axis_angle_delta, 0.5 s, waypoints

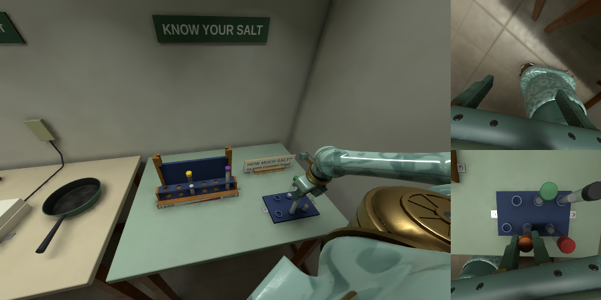R 235 -496 933, 19 -5 -98, -24 -97 0, 22. L 278 239 761, 0 0 -100, 0 -100 0, 110. Base. Head -38 37. Camera 125 -53 1417, 63 -49 -60, -61 -79 0

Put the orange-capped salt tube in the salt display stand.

right position: 0.2 0.1 2.0; rotation: 0.54 0.01 -0.84 0.1; gripper: 1.8
left position: 0.0 0.0 0.0
base: 0.0 0.0 0.0
head: 0.1 0.1
